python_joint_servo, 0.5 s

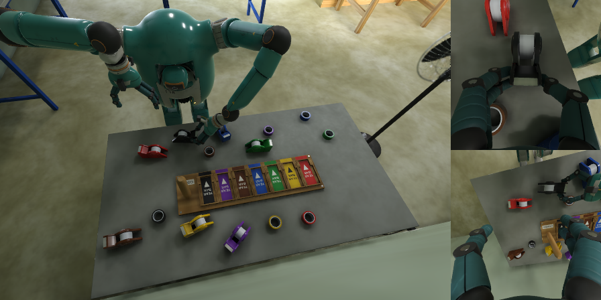R joints 134 67 -89 108 127 -92 -13, 372 -134 335, -1 0 -100, 15 99 0, 113, tips 0 -66 146, 12 64 147, -12 64 147. L joints 122 52 -138 119 21 18 142, 349 42 59, -14 -66 -74, -98 22 -1, 38, tips 0 27 145, 12 -28 146, -12 -28 146. Torso joints 472. Base. Camera 915 56 879, -49 12 -87, 19 98 3
right.servo_j([2.332, 1.163, -1.547, 1.891, 2.213, -1.607, -0.235])
right.gripper.move(0.113)
right.move_thumb(0.000, -0.066, 0.146)
right.move_index(0.012, 0.064, 0.147)
right.move_middle(-0.012, 0.064, 0.147)
left.servo_j([2.128, 0.903, -2.412, 2.071, 0.374, 0.318, 2.484])
left.gripper.move(0.038)
left.move_thumb(0.000, 0.027, 0.145)
left.move_index(0.012, -0.028, 0.146)
left.move_middle(-0.012, -0.028, 0.146)
torso.move(0.472)
base.move(0.000, 0.000, 0.000)

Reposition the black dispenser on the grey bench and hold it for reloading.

right.servo_j([2.306, 1.105, -1.738, 1.466, 2.148, -1.668, 0.067])
right.gripper.move(0.081)
right.move_thumb(0.000, -0.052, 0.146)
right.move_index(0.012, 0.043, 0.147)
right.move_middle(-0.012, 0.043, 0.147)
left.servo_j([1.806, 0.969, -1.852, 2.108, 0.534, -0.188, 2.583])
left.gripper.move(0.024)
left.move_thumb(0.000, 0.004, 0.137)
left.move_index(0.012, -0.008, 0.140)
left.move_middle(-0.012, -0.009, 0.141)
torso.move(0.471)
